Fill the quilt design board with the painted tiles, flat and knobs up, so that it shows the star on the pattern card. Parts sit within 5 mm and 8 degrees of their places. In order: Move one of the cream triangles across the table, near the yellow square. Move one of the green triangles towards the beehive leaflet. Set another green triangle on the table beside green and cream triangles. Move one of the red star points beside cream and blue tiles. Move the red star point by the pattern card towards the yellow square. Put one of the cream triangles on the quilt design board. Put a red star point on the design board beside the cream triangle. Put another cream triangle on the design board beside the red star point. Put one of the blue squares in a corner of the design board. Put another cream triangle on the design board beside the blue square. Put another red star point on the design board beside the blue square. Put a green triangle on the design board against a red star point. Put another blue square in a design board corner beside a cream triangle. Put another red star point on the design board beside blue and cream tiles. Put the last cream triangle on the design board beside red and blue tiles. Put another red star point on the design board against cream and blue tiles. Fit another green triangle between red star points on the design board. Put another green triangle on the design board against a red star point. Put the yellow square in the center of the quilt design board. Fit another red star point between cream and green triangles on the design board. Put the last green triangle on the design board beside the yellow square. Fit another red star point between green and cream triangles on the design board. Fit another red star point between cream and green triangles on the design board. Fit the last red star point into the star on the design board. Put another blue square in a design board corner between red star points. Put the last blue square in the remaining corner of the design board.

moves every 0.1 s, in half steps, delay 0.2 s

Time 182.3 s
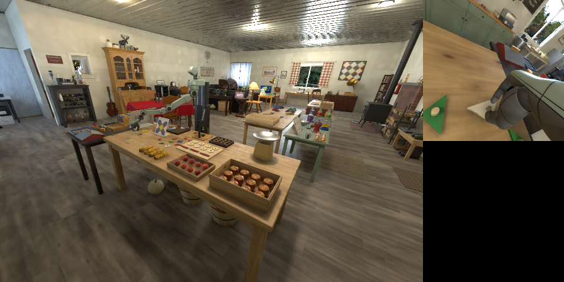C522 R249679765499600500406499466010t519535649i521577650m508553590r487548580e356608811

hold
Rt500502500i500499500
Rt500505500i500496500
hold
Rt500504500i500495500
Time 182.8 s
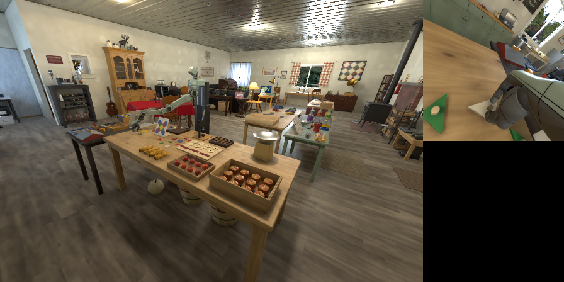C522 R249679765499600500406499466008t519537649i521576650m508553590r487548580e356608811

Rt500504500i501495500
Rt500504500i501495500
Rt500499500i501494500
Rt500501500i500498500
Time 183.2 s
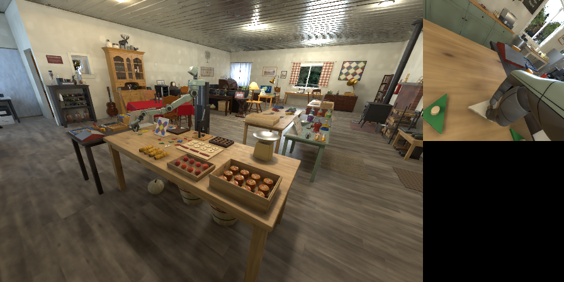C522 R249679765499600500406499466001t519542649i522570650m508553590r487548580e356608811

Rt500505498i500496498m500500499r500500499
Rt501507498i501496498m500500496r500500496
R500496500t501507498i501495498
R500472500m500500496r500500496
R500444500m500500496r500500496
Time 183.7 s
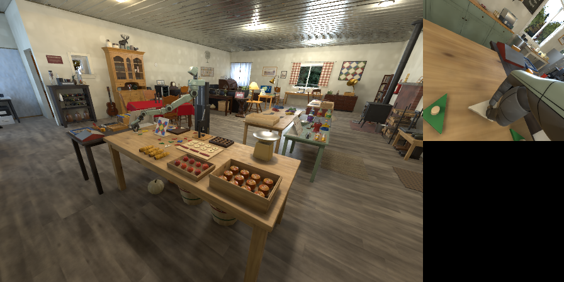C522 R249679765499600500406499466000t520542648i522569650m508553587r487548577e356608811

R503418501m500500496
R510404502
R521410508m500500497r499501498
R533422511
